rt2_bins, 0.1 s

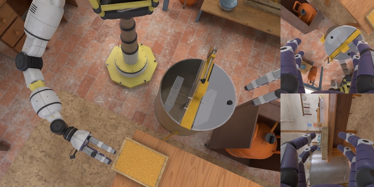R 969 -207 778, 58 81 -11, -1 -12 -99, 87, tips 29 -57 235, 29 57 235, -29 57 234, -29 -57 234. L 812 524 1233, 0 0 -100, 11 -99 0, 202, tips 29 117 235, 29 -117 235, -29 -117 235, -29 117 235. Camera 958 -29 1825, -31 4 -95, 14 99 0

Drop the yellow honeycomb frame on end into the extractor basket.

0 128 136 129 133 129 131 144 128 128 128 128 128 128 128 128 128 128 128 128 128 128 128 128 128 128 0 128 128 128 128 128 128 128 128 128 128 128 128
